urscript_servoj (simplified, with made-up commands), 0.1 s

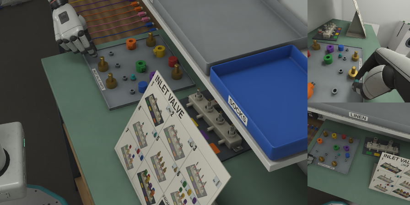R joints -59 26 88 -75 117 129, 478 347 60, 42 -7 -90, -9 -100 3, 0, tips 21 54 176, 23 82 177, 10 62 92, -14 59 81, -31 58 74. Torso joints 320. Base. Camera 407 -1131 1130, 14 72 -68, 98 -22 -3
servoj([-1.0244, 0.4526, 1.5300, -1.3128, 2.0505, 2.2494])
rq_move(255)
set_thumb([0.021, 0.054, 0.176])
set_index([0.023, 0.082, 0.177])
set_middle([0.010, 0.062, 0.092])
set_ring([-0.014, 0.059, 0.081])
set_little([-0.031, 0.058, 0.074])
set_torso([0.320])
set_base([0.000, 0.000, 0.0000])

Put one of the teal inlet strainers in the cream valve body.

servoj([-0.9935, 0.4261, 1.5044, -1.3733, 2.1120, 2.2123])
set_thumb([0.023, 0.062, 0.173])
set_index([0.024, 0.073, 0.174])
set_middle([0.010, 0.063, 0.090])
set_ring([-0.014, 0.061, 0.080])
set_little([-0.030, 0.059, 0.073])
